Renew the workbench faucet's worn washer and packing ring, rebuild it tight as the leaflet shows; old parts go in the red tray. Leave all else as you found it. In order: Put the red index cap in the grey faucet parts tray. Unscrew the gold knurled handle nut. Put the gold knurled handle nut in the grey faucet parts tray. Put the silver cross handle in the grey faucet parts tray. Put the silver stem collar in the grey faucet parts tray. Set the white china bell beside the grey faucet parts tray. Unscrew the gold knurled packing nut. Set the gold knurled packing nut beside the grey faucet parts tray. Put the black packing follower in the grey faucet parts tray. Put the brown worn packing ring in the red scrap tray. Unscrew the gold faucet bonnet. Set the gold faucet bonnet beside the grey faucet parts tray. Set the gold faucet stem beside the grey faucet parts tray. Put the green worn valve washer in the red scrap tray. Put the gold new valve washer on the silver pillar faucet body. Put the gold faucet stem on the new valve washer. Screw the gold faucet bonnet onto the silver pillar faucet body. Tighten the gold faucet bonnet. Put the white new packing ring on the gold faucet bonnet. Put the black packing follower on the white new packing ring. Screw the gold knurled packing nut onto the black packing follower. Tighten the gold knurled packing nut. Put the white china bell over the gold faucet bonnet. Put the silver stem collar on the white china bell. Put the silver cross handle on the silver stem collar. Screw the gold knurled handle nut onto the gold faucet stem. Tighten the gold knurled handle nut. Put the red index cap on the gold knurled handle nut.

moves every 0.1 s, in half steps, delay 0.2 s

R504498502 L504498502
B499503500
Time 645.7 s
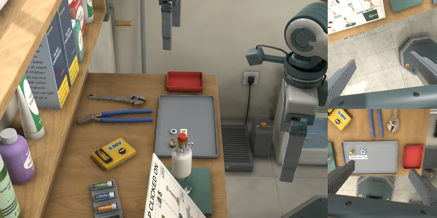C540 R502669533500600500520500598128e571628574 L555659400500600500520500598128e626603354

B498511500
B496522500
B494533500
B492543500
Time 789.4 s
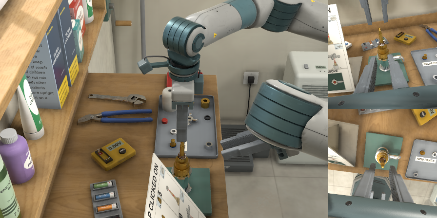C540 R506687446500600500505500600032e568632503 L532700444409542504504500600026e547625389

R504582500
R502582500
R504572500
R504548500
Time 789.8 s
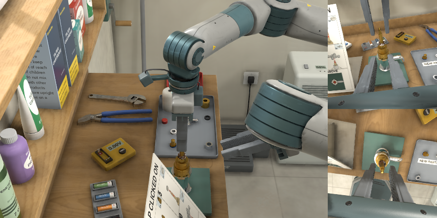C540 R506698446500600500505500600032e567636505 L532700444409542504504500600026e547625389

R504528500
R502512500
hold
hold
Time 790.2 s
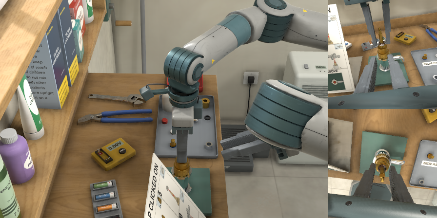C540 R507706446500600500505500600032e566641507 L532700444409542504504500600026e547625389

R502498500500500500468
hold
hold
hold
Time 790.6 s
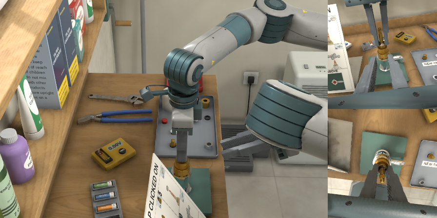C540 R506706446500600500505500600019e566642507 L532700444409542504504500600026e547625389

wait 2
R502474500
R502446500
R504416500
R504400502
R505408512
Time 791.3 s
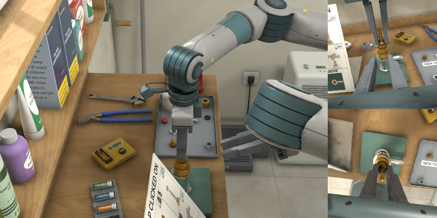C540 R506703446500600500505500600019e566640507 L532700444409542504504500600026e547625389

R506428531
R509458565500502500500
R512482597500504500500
R514504624500508500500
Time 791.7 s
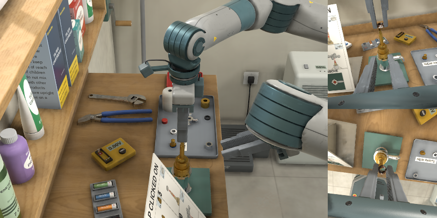C540 R507689448500600500505500600019e568633506 L532700444409542504504500600026e547625389

R515520638500512498500e529512609
R517532642500514498500
R517536642500514498500
R517540640500514500500
